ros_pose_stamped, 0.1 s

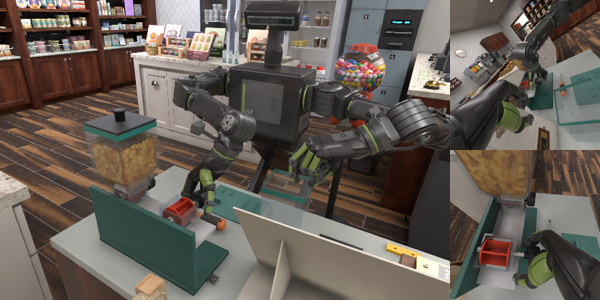R 584 83 134, 54 26 -80, -18 -89 -41, 58, tips 15 11 125, 24 84 125, 6 83 126, -10 40 63, -22 39 58. L 488 301 244, 16 -32 -93, -42 84 -36, 22, tips 15 -29 124, 23 -65 126, 6 -65 125, -10 -40 66, -21 -39 59. Base. Camera 1039 441 563, -77 -48 -43, -54 84 2
right_pose: {position: {x: 0.5843, y: 0.0830, z: 0.1337}, orientation: {x: -0.938, y: 0.143, z: -0.260, w: 0.179}}
right_gripper: {position: 0.0582}
right_thumb: {thumb_x: 0.0152, thumb_y: 0.0105, thumb_z: 0.1247}
right_index: {index_x: 0.0236, index_y: 0.0842, index_z: 0.1254}
right_middle: {middle_x: 0.0060, middle_y: 0.0831, middle_z: 0.1255}
right_ring: {ring_x: -0.0099, ring_y: 0.0404, ring_z: 0.0633}
right_little: {little_x: -0.0217, little_y: 0.0393, little_z: 0.0584}
left_pose: {position: {x: 0.4884, y: 0.3012, z: 0.2438}, orientation: {x: -0.226, y: 0.957, z: -0.176, w: 0.043}}
left_gripper: {position: 0.0215}
left_thumb: {thumb_x: 0.0150, thumb_y: -0.0287, thumb_z: 0.1243}
left_index: {index_x: 0.0235, index_y: -0.0651, index_z: 0.1256}
left_middle: {middle_x: 0.0065, middle_y: -0.0653, middle_z: 0.1252}
left_ring: {ring_x: -0.0098, ring_y: -0.0403, ring_z: 0.0659}
left_little: {little_x: -0.0210, little_y: -0.0391, little_z: 0.0593}
base: {forward: 0.0000, left: 0.0000, turn_left: 0.000}

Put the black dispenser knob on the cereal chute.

right_pose: {position: {x: 0.5846, y: 0.0837, z: 0.1345}, orientation: {x: -0.938, y: 0.143, z: -0.260, w: 0.179}}
right_gripper: {position: 0.0578}
right_thumb: {thumb_x: 0.0153, thumb_y: 0.0101, thumb_z: 0.1248}
right_index: {index_x: 0.0236, index_y: 0.0834, index_z: 0.1254}
right_middle: {middle_x: 0.0060, middle_y: 0.0830, middle_z: 0.1256}
right_ring: {ring_x: -0.0099, ring_y: 0.0403, ring_z: 0.0655}
right_little: {little_x: -0.0214, little_y: 0.0393, little_z: 0.0586}
left_pose: {position: {x: 0.4884, y: 0.3013, z: 0.2438}, orientation: {x: -0.226, y: 0.957, z: -0.176, w: 0.043}}
left_gripper: {position: 0.0216}
left_thumb: {thumb_x: 0.0151, thumb_y: -0.0285, thumb_z: 0.1243}
left_index: {index_x: 0.0235, index_y: -0.0652, index_z: 0.1256}
left_middle: {middle_x: 0.0065, middle_y: -0.0654, middle_z: 0.1252}
left_ring: {ring_x: -0.0099, ring_y: -0.0402, ring_z: 0.0659}
left_little: {little_x: -0.0207, little_y: -0.0391, little_z: 0.0594}
